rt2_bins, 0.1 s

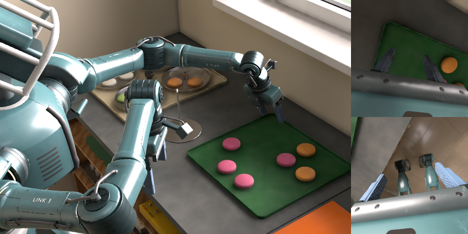R 353 0 994, 0 0 -100, 0 -100 0, 110. L 587 496 827, 26 20 -95, 77 -63 8, 64. Base. Camera 668 -983 1824, -21 81 -55, 98 19 -9

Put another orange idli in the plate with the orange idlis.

0 128 128 128 128 128 128 0 140 118 127 132 126 115 107 128 128 128
